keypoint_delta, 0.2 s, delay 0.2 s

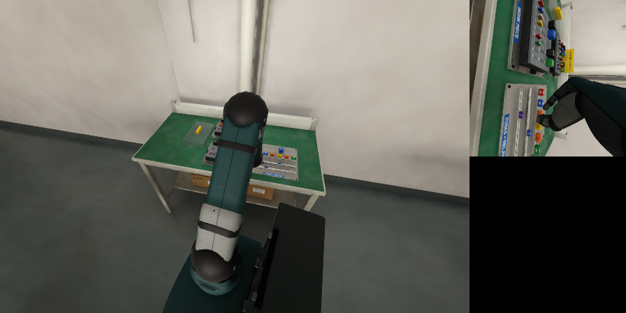R 144 706 652, 59 77 23, -38 1 92, 5, tips 15 32 124, 15 62 126, 7 44 74. Base. Head -68 46. Camera 1618, 0 72 69, 100 0 0

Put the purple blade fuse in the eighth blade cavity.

R501500500499501501499501500t500500500i500500500m500500500 B620486365 E501500
